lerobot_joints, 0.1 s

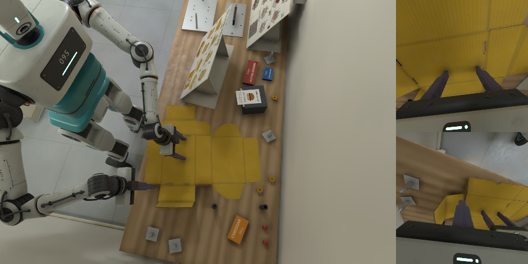R joints 28 58 -30 112 62 -79 16, 483 -293 883, 33 19 -92, -34 94 7, 0. L joints 72 -12 -99 52 57 -75 90, 547 -76 798, 34 11 -94, -30 95 0, 86. Torso joints 389. Base. Camera 738 -308 1815, -14 31 -94, 95 31 -4
{"right_j1.pos": 28.1, "right_j2.pos": 57.7, "right_j3.pos": -30.1, "right_j4.pos": 111.6, "right_j5.pos": 62.4, "right_j6.pos": -79.5, "right_j7.pos": 15.9, "right_grip.pos": 0, "left_j1.pos": 71.8, "left_j2.pos": -12.3, "left_j3.pos": -98.7, "left_j4.pos": 52.2, "left_j5.pos": 57.3, "left_j6.pos": -74.8, "left_j7.pos": 90.3, "left_grip.pos": 67, "t1.pos": 388.8, "forward.pos": 0.0, "left.pos": 0.0, "turn_left.pos": 0.0}

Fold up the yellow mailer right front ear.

{"right_j1.pos": 29.9, "right_j2.pos": 55.5, "right_j3.pos": -31.4, "right_j4.pos": 110.9, "right_j5.pos": 60.7, "right_j6.pos": -80.8, "right_j7.pos": 16.9, "right_grip.pos": 0, "left_j1.pos": 71.9, "left_j2.pos": -12.1, "left_j3.pos": -99.2, "left_j4.pos": 52.0, "left_j5.pos": 58.4, "left_j6.pos": -74.2, "left_j7.pos": 90.1, "left_grip.pos": 67, "t1.pos": 388.3, "forward.pos": 0.0, "left.pos": 0.0, "turn_left.pos": 0.0}
